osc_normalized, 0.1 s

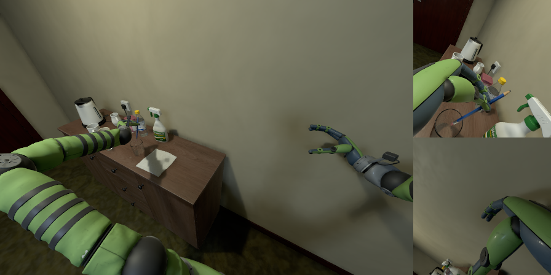R 663 -88 373, -3 100 -8, 99 4 16, 118, tips 15 -28 141, 23 110 144, 6 110 144. L 532 815 228, 86 20 -47, 19 -98 -7, 0, tips 15 -33 146, 22 -48 143, 6 -49 144. Camera 47 44 750, 69 39 -62, 49 -87 0

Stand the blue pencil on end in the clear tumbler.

[0.000, 0.000, 0.000, 0.000, 0.000, 0.000, -1.00, 0.000, 0.000, 0.000, 0.000, 0.000, 0.000, 0.000, 0.000, 0.000, -0.008, 0.027, -0.006, -0.024, -0.037, 0.035, 1.00, 0.000, 0.000, 0.000, 0.000, 0.000, 0.000, 0.000, 0.000, 0.000]
